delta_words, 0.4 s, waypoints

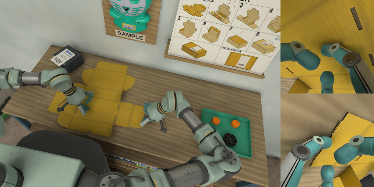R 60 871 415, -44 89 8, -88 -45 16, 9, tips 0 0 147, 16 10 108, -16 10 108. L -236 870 470, 31 95 -5, -93 31 17, 11, tips 0 -2 145, 17 -10 108, -16 -9 109. Base. Camera 884, 3 84 54, 100 -4 0

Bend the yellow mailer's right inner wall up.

R left 6 up 9 away 2 tipaway 0 open 1t500498502i500500501m499500501 L down 12 tipleft 1 open 14t500526510i500500501m500500501 B500500501
